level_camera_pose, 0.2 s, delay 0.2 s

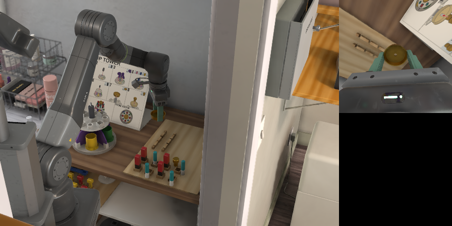R -32 1040 1592, 0 100 0, -26 0 97, 58. Base. Camera 1126, 1 55 84, 100 -1 0
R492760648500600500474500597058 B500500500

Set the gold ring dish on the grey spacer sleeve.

R472746642500600500474500597052
